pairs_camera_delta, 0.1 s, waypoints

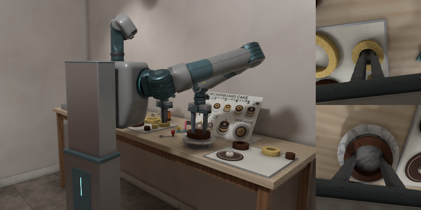R 231 156 1479, -1 99 17, 69 13 -71, 66. L 46 132 1918, 0 99 16, 69 12 -71, 12. Base. Camera 475, 1 -99 -17

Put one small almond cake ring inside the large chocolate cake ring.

R: position x=+0 y=+6 z=+1 rotation rx=+0.2 ry=+0.0 rz=+0.1 grip=+2 | L: position x=+0 y=+0 z=+0 rotation rx=+0.1 ry=+0.0 rz=-0.2 | base forward=+0 left=+0 turn_left=+0.0
